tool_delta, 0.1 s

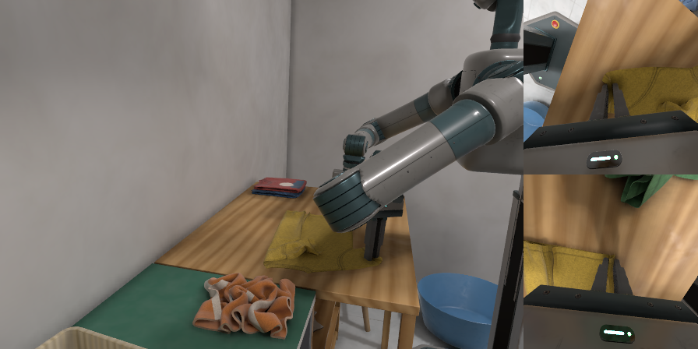R 306 480 1318, -5 100 1, 97 6 -22, 13. L 314 480 1013, -6 100 -2, -94 -6 -33, 12. Base. Camera 1254, 0 24 97, 100 -1 0

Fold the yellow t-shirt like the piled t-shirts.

R500499503500500500501 L500502503
